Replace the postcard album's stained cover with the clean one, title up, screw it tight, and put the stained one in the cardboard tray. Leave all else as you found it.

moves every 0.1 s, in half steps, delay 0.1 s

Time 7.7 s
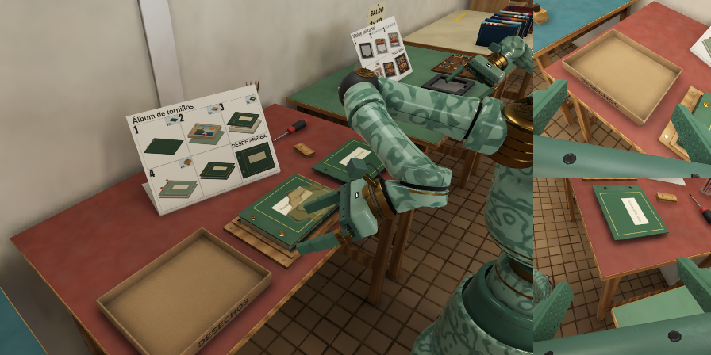C535 R658630559421554470446462575110e755632538 L511618381415550512518507598110e547580445

hold
B500502501
B499509505
R499498498 L499500498 B497517510
B496525514
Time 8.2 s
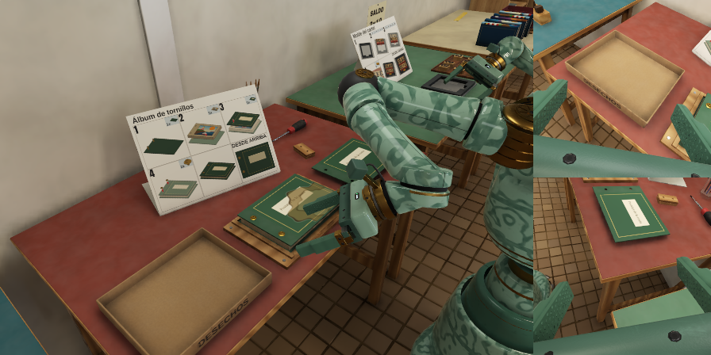C535 R655630557422554469445462575110e753632538 L510617378414550511517508598110e545580443

B495533518
B494540521
B492545524
B491549527
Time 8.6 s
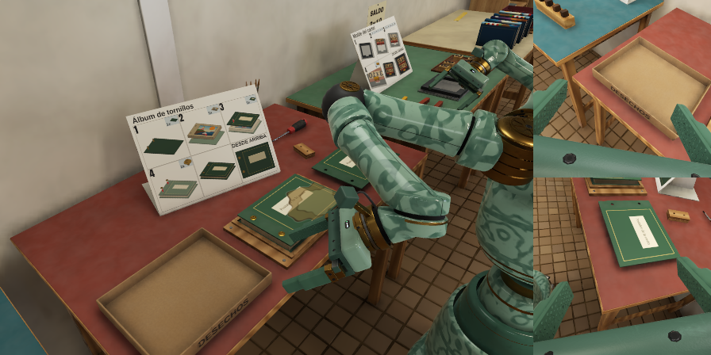C535 R637630545423554465441462571110e738632532 L503618358414550507512507599110e535580427

B491551529
B492552529
B492551528
B492549527
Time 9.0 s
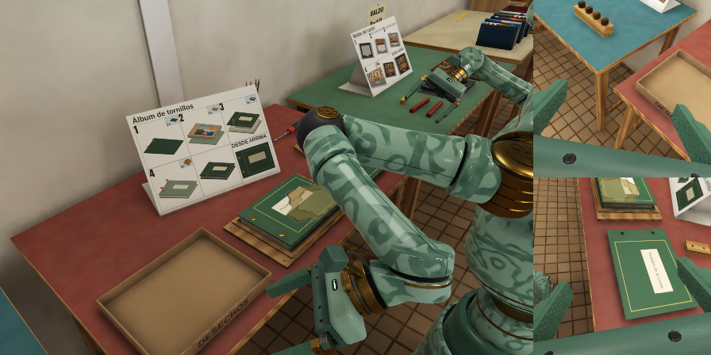C535 R612630525427554459435462566110e715632521 L494618327414551499504507600110e521580399

B492545525
B493540522
B495533518
B496526514
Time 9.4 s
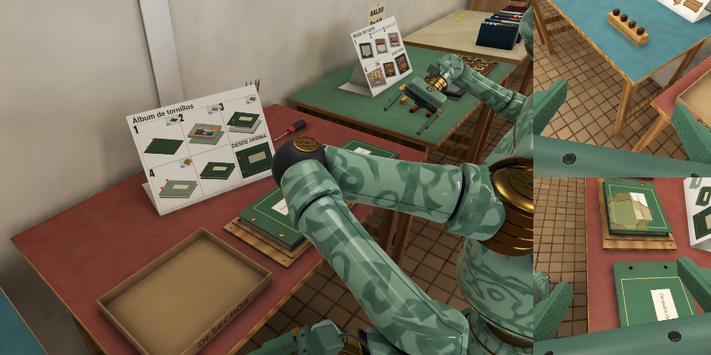C535 R593630507430554454430462561110e694632510 L489618301414551493497507600110e510580374

B497518509
B499509505
hold
hold
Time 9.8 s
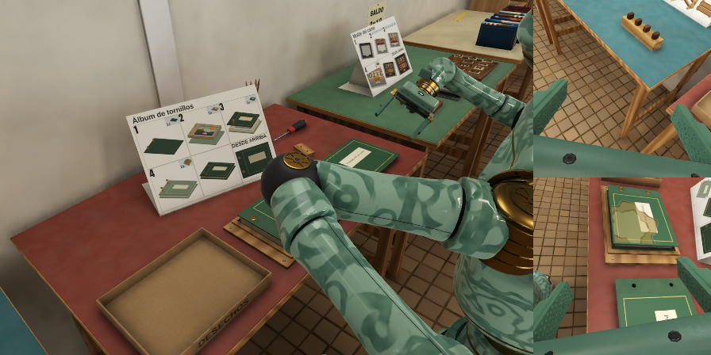C535 R586630500431554452429462559110e686632505 L487618292414551491494507600110e506580363

hold
hold
hold
hold
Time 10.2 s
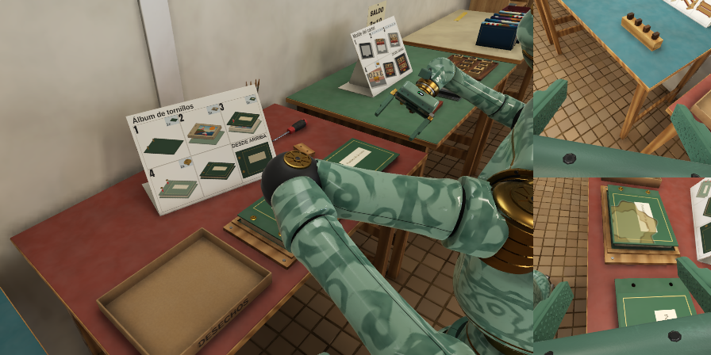C535 R586630500431554452429462559110e686632505 L487618292414551491494507600110e506580363

hold
L498498501498502501500
L491494505494508500500
L480488517485518498500
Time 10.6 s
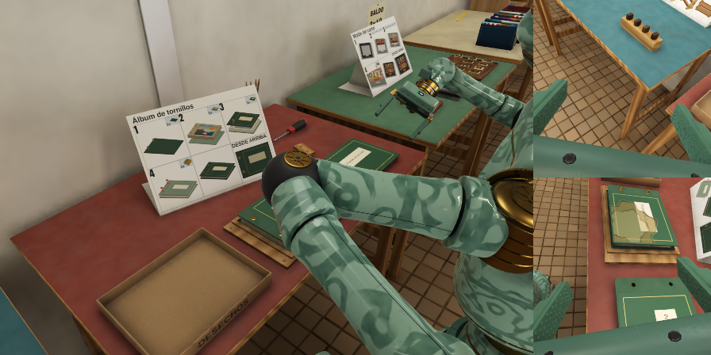C535 R587630501431554452429462559110e686632505 L487618293414550492495508600110e506580363

L467482529474530496500
L455476543463544495500
L442472558455556495500
L436470576446568494500
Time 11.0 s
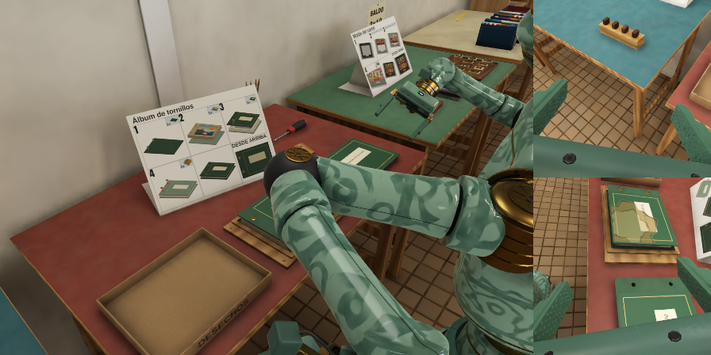C535 R587630501431554452429462559110e686632505 L479613300415552503521530593110e507582368

L433470596436580495500
L434474619427592495500
L439482640421604495500
L447494661415616495500
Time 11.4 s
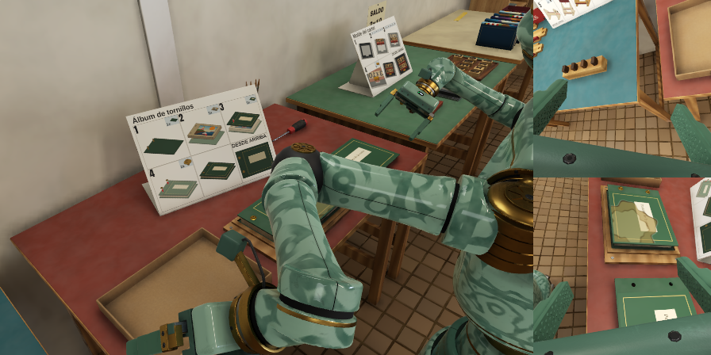C535 R587630500431554452429462559110e686632505 L465608323426563524567563539110e510586379

L463508677411630496500
L478530693411644496500
L490566690417648494500
L495608659437630492500e540598534
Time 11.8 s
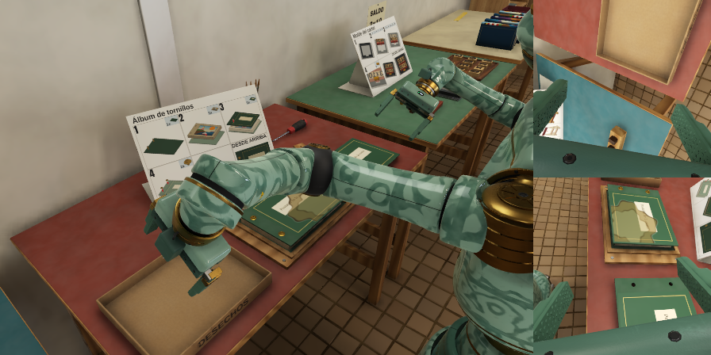C535 R587630501431554452429462559110e686632505 L457612362459586531551549430110e518595394

L496640621462604491500e530614503
L496638616479600500500e527610485
L493574659492622521500e522576489
L499484706502640541500e514524504
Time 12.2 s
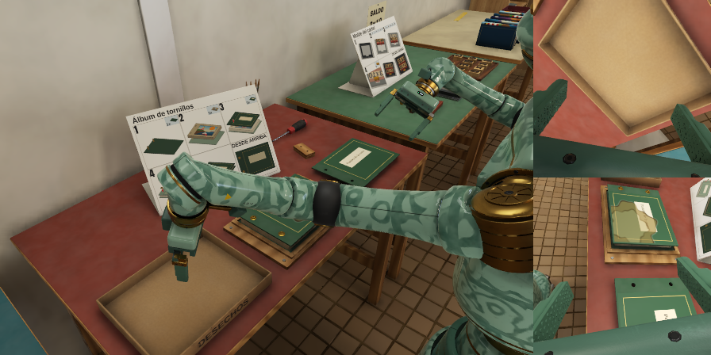C535 R586630500431554452429462559110e686632505 L456639391485595527477523405110e525617397

L518422727508644554500e507486517
L542404715509638556500e503472518
L556412680506620553500e497472511
L552422635502596546500e490476501
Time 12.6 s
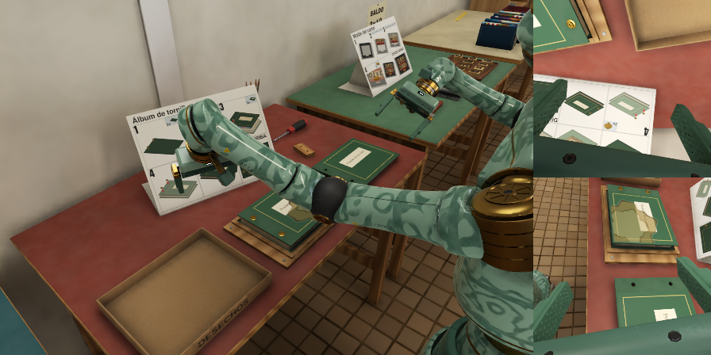C535 R587630501431554452429462559110e686632505 L462625436488590543403499475110e527617400

L545436597496574541500e482478491
L541454573492560536500e478480484
L543474558490554528500e477480480
L542496548486552523500e479482479
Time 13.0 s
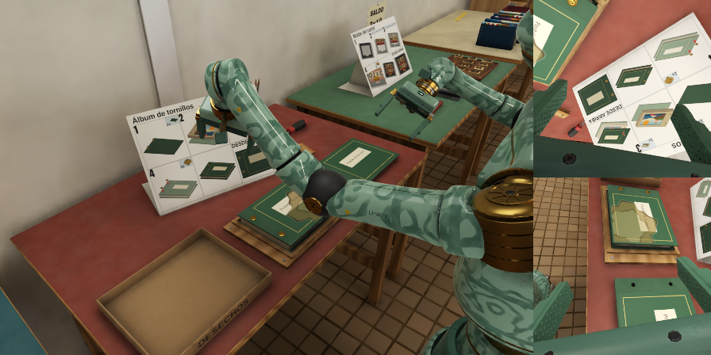C535 R587630501431554452429462559110e686632505 L472614457486589544408472528110e524612399

L539512538483548520500e480482481
L537528526479544515500e481484481
L534540515478540511500e481486479
L526548502479536507500e483488478
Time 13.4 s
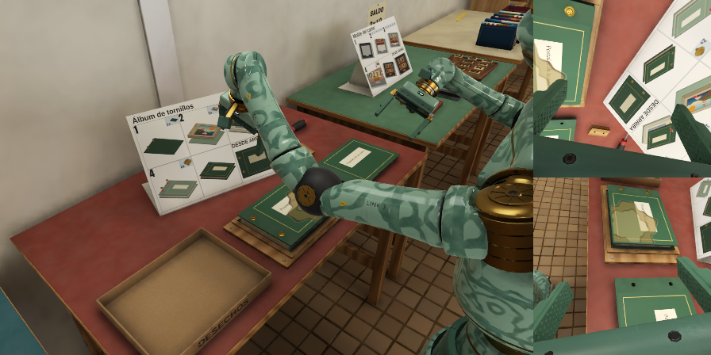C535 R587630501431554452429462560110e686632505 L480619464488593534428468562110e520608395

L519552494480532502500e483488480
L514554485479528500500e483488480
L510556478479524498500e486490481
L506554473480518496500e488492483
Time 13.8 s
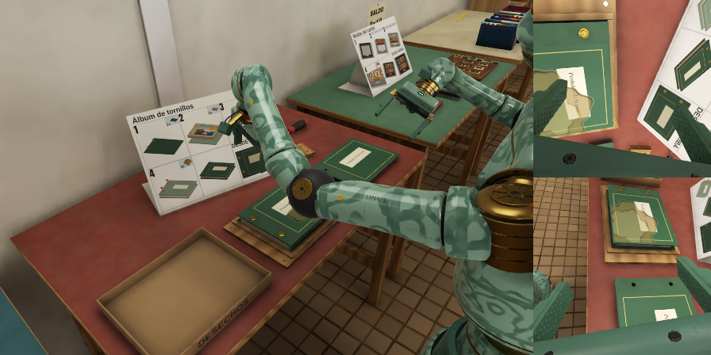C535 R587630501431554452429462560110e686632505 L484631462492598520445479581110e517606391

L504552472484516495500e488492483
L499548471484512495500e493494483
L497540470486510496500e491494486
L497534471488508495500e492496488
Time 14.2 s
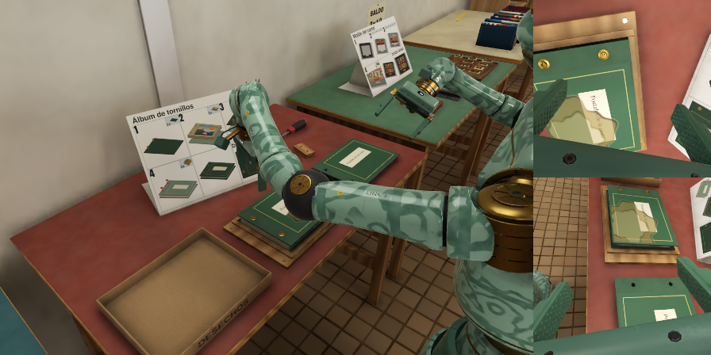C535 R587630501431554452429462559110e686632505 L484642456497600508454492588110e515605388

L498528473491506497500e492496488
L498524480492504496500e497498490
L499516484495504497500e496498495
L499510490496502499500
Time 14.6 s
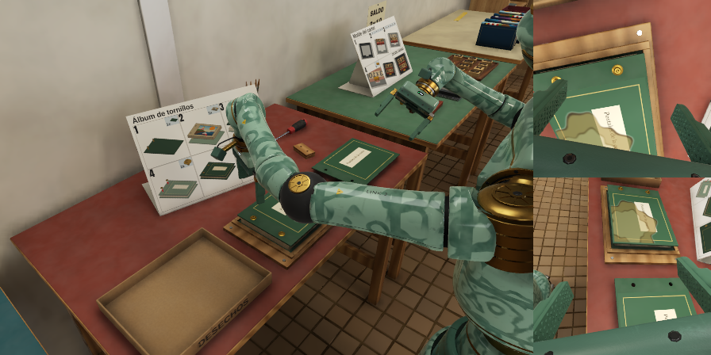C535 R587630501431554452429462559110e686632505 L484648451500600501458499591110e513604385

L500504494
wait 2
L500498500
hold
L500498500500520500460
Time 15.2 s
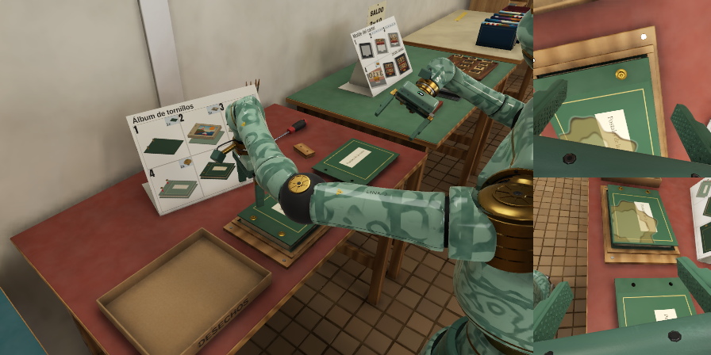C535 R587630501431554452429462559110e686632505 L484649450500600500459500591110e513604385

L500498500500558500460
L502500499500584500460
L501500497500592500460
L499500498500594500460
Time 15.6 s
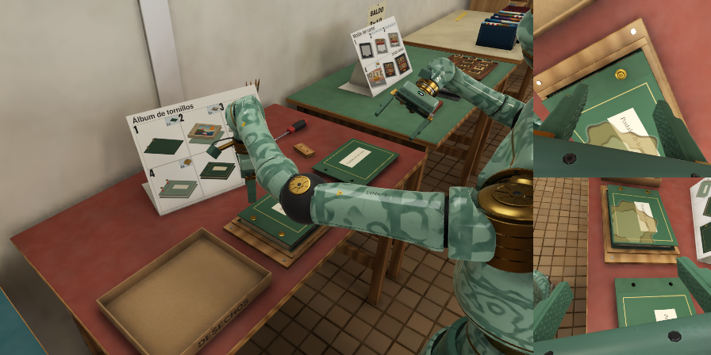C535 R587630501431554452429462559110e686632505 L484649451500600500494500600069e514605385

L500498500500594500487
L502498499502594499500
L502500499500594500500
L499500498500594500500
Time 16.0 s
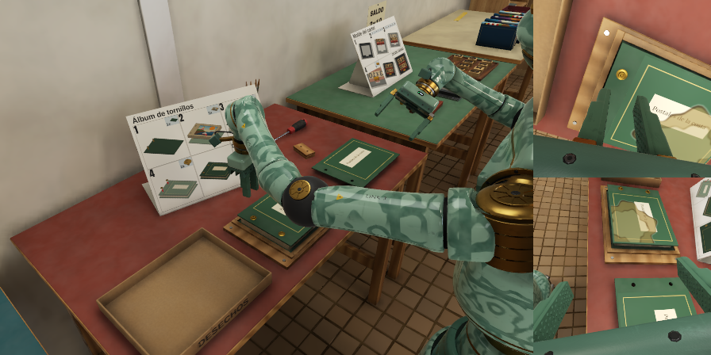C535 R587630501431554452429462560110e686632505 L484649450500600500559500580026e514607386

L500498500500594500500
L500506500500574500500
L502518499500542500500
L502536499500522500500
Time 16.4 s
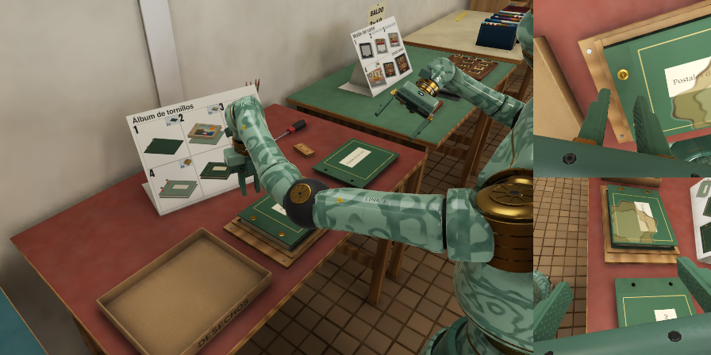C535 R587630501431554452429462559110e686632505 L483650450500600500596500528026e515609387

L502554499500518500500
L503558497500518500500
L501544497503514501500
L499524498503510501500
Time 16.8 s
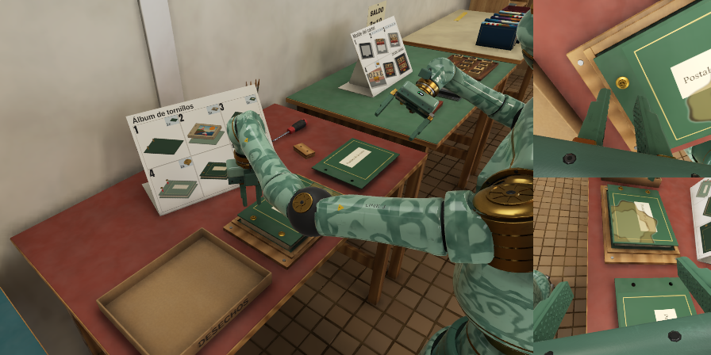C535 R587630501431554452429462560110e686632505 L484660450500600499599500513026e517615387

L502510499500504500500
hold
L500498500
hold
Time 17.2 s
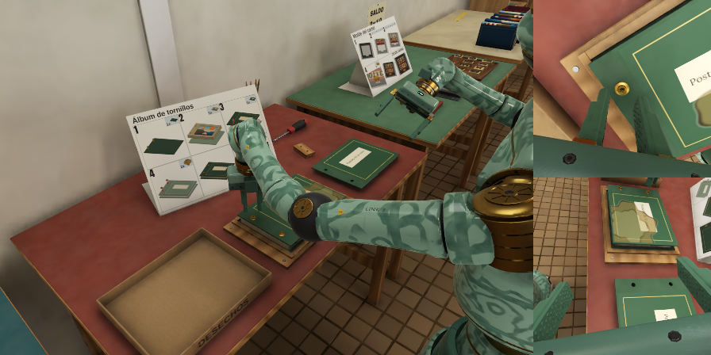C535 R587630501431554452429462559110e686632505 L484663450500600500600500509026e517617386

hold
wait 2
L501498497
hold
hold
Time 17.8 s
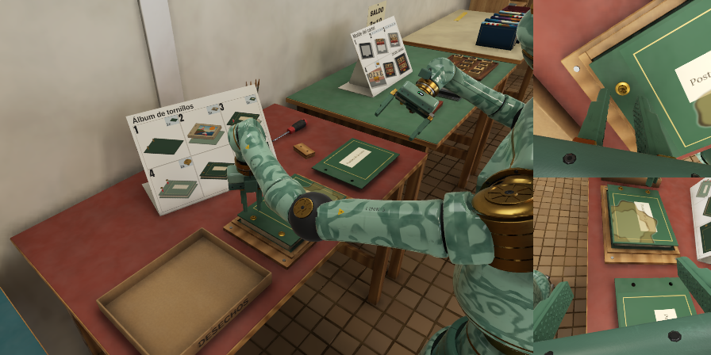C535 R587630501431554452429462560110e686632505 L484663450500600500600500509026e517616386

hold
L502506499500500500488
L502514499
L502522499
L502528499
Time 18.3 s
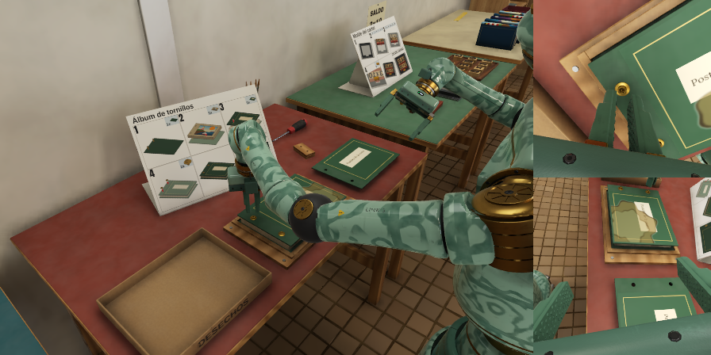C535 R587630501431554452429462559110e686632505 L484665450500600500600500509014e518617386

L502526499
L500518500
L500510500
L500506500
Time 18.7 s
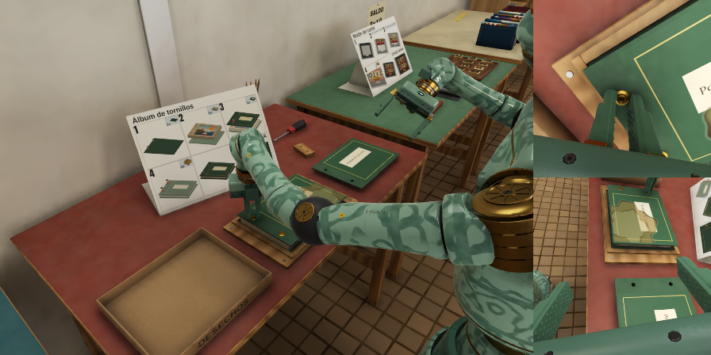C535 R587630501431554452429462560110e686632505 L484670450500600500600500509014e519619387

hold
hold
hold
L499500498500500500486
hold
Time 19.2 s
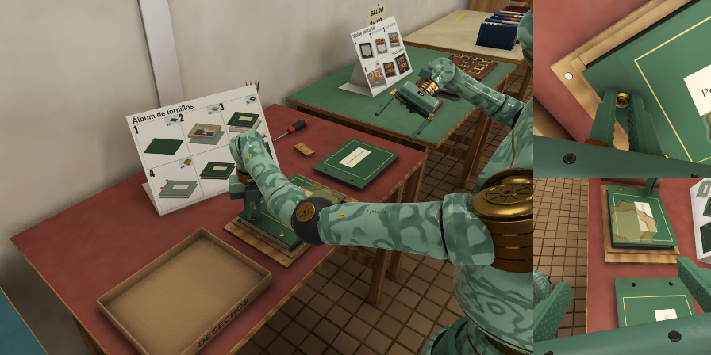C535 R587630501431554452429462559110e686632505 L484671450500600500600500509014e519619387

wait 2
L502504499
L502508499
L502514499
L502520499
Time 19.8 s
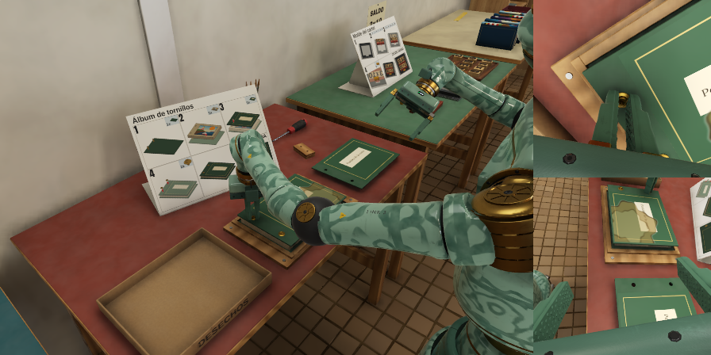C535 R587630500431554452429462559110e686632505 L484670450500600500600500509010e519619387

L502524499500476500500
L501524497499430498500
L501524497499398498500
L501524497499388498500e499504496
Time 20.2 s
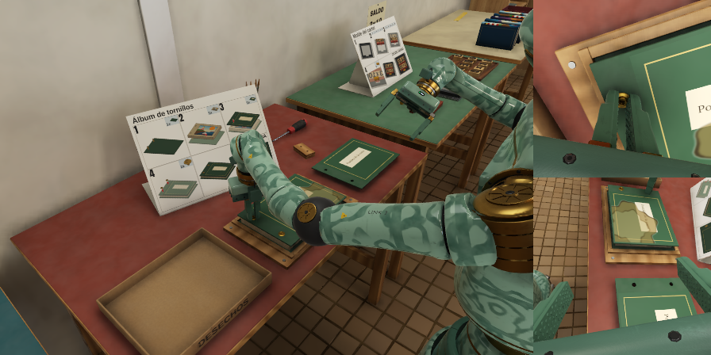C535 R587630500431554452429462559110e686632505 L484671450500600500591500540010e519620387

L502524499499386498500e499504496
L502524499499384498500
L502524499499384498500
L502524499499386498500
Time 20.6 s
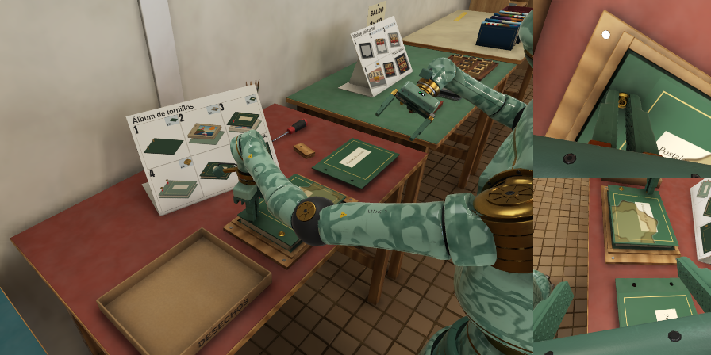C535 R587630500431554452429462559110e686632505 L484671450499600501531500595010e518619386

L502524499499386498500
L502524499499386498500
L502524499499386498500
L502524499499386498500
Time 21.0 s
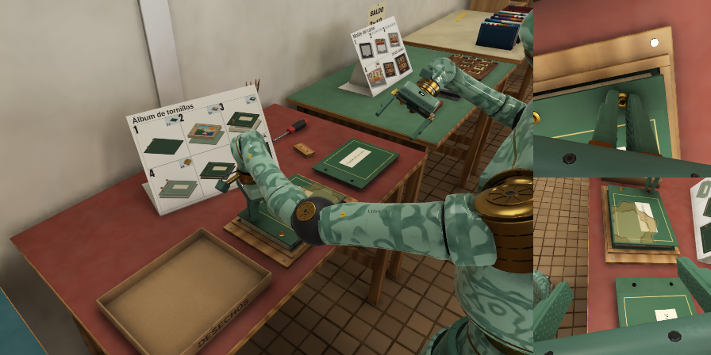C535 R587630500431554452429462559110e686632505 L484671450499600500451499587010e518619386

L502524499499386498500
L502524499499386498500
L502524499499384498500
L502524499499384498500e499502496
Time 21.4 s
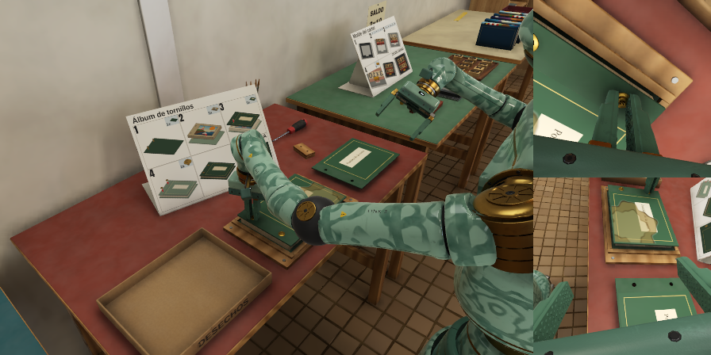C535 R587630500431554452429462559110e686632505 L484670450499600500402499522010e518619387

L502524499501386497500e499502496
L502524499501386497500e501506497
L502524499499386498500
L502524499499386498500
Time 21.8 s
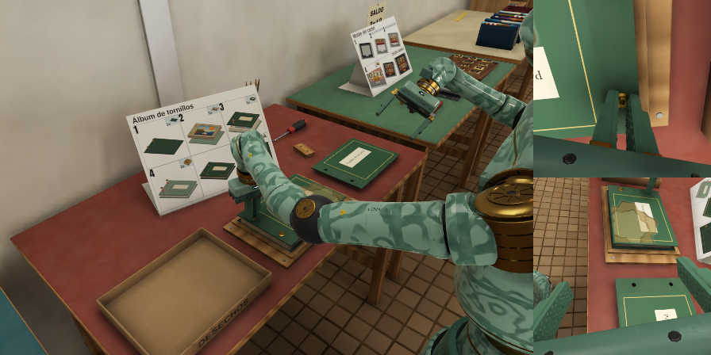C535 R587630500431554452429462559110e686632505 L484670450499600500419499442010e518618386

L502524499499386498500
L502524499499386498500
L502524499499386498500
L502524499499386498500
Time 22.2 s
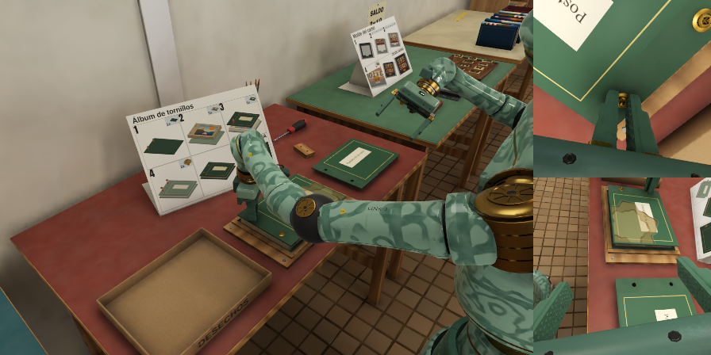C535 R587630500431554452429462559110e686632505 L484670450499600500489500401010e518618386

L502524499499384498500
L502524499499384498500
L502520499500410500500
L501512497500456500500
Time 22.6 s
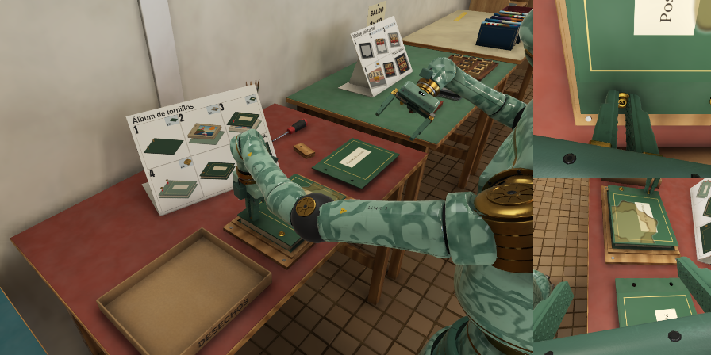C535 R587630500431554452429462559110e686632505 L484670450500600500565500424010e518617387

L501508497
hold
hold
L502502499
L502498499499500498516
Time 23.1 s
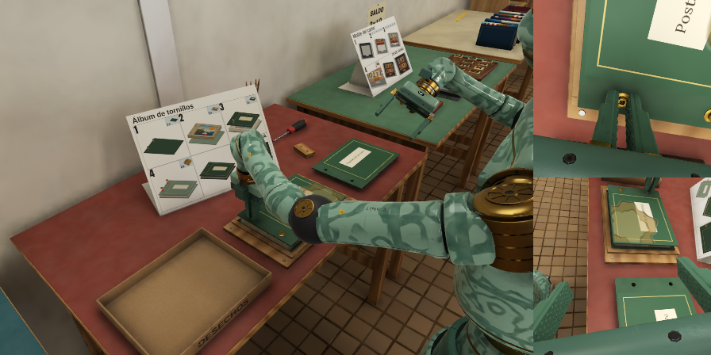C535 R587630501431554452429462560110e686632505 L484670450499600500573500432010e517618386

hold
L502498499
hold
hold
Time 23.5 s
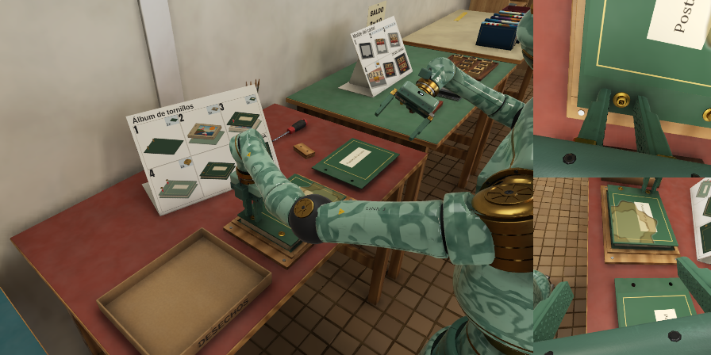C535 R587630501431554452429462559110e686632505 L484670450500600500573499432026e517617386

L500502500
L500504500500508500500
L499504498500546500500
L501502497502588499500
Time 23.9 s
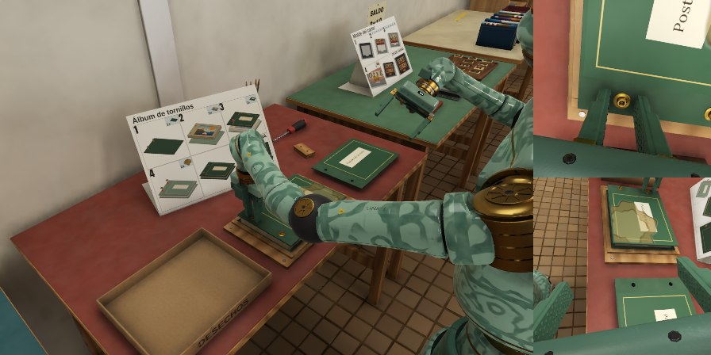C535 R587630501431554452429462559110e686632505 L484671450500600500569499427026e518617386

L502500499502608499500
L500500500500612500500e499496498
L500500500500612500500
L499498498500612500500
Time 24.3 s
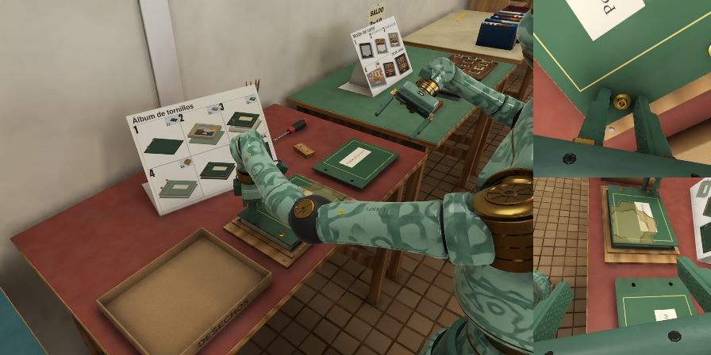C535 R587630501431554452429462560110e686632505 L484671450500600500497500400026e518618386

L501498497500614500500
L502500499500614500500
L502500499502612499500
L500500500502612499500
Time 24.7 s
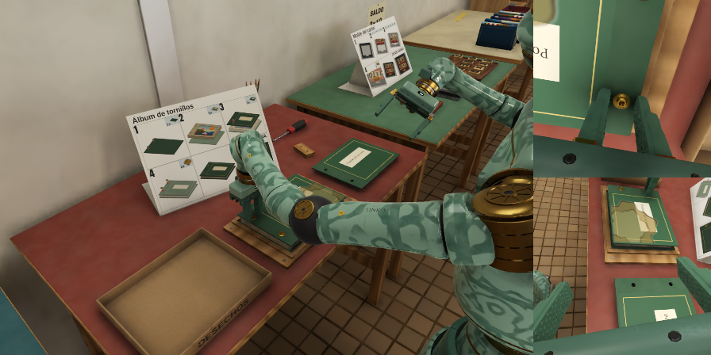C535 R587630501431554452429462559110e686632505 L484671450500600500423500436026e518618386

L499500498500614500500
L500498500500614500500
L500498500501612502500
L500500500501612502500
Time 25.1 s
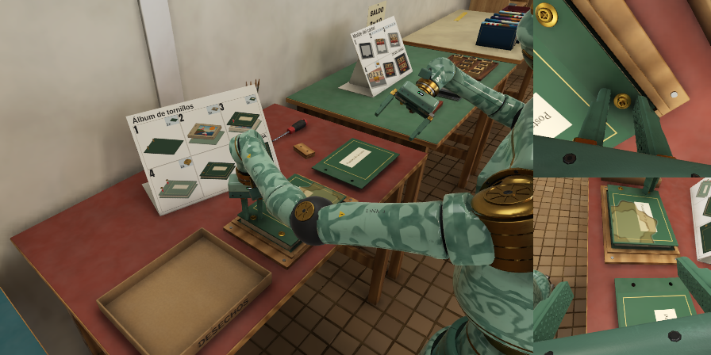C535 R587630501431554452429462559110e686632505 L484671450500600500401500514026e518619386

L501500497500612500500
L502500499500612500500
L500500500500612500500
L500498500500614500500
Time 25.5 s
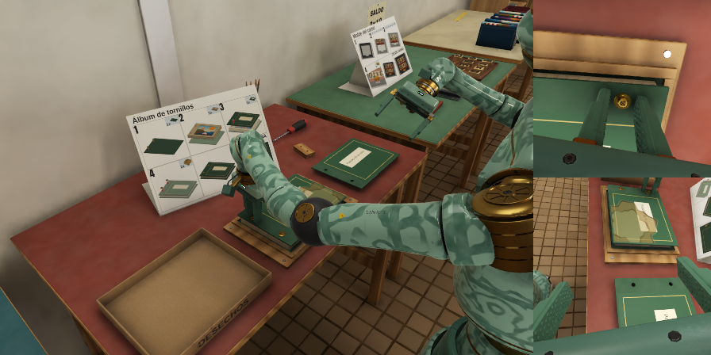C535 R587630501431554452429462559110e686632505 L484671450500600500444500583026e518619386

L500498500502614499500
L502500499502612499500
L501500497500612500500
L500500500501612502500
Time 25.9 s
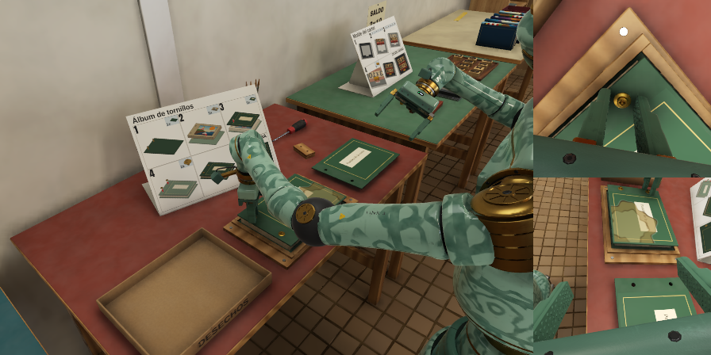C535 R587630501431554452429462559110e686632505 L484671450500600500524500597026e519620387

L500502500501612502500
L502502499500614500500
L501502497500614500500
L501502497500606500500
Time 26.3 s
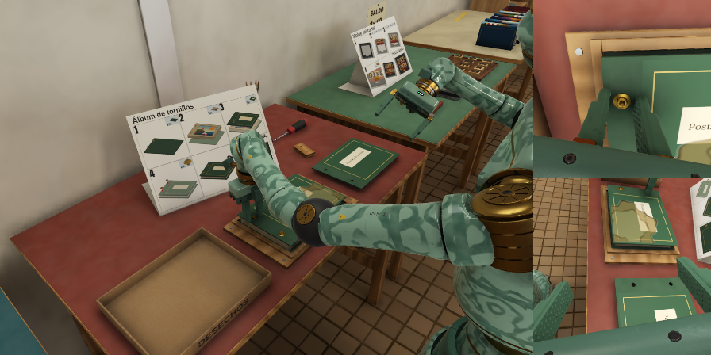C535 R587630501431554452429462559110e686632505 L484671450500600500588500547026e519620387

L499502498500566500500
L499502498500524500500
hold
hold
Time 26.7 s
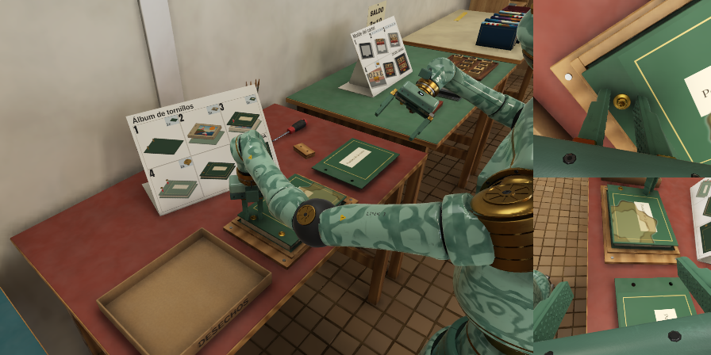C535 R587630501431554452429462560110e686632505 L484671450500600500600500508026e519621387

L499500498500498500474
L499498498500492500500
L501498497500452500500e495494497
L501498497500410500500
L501498497500390500500
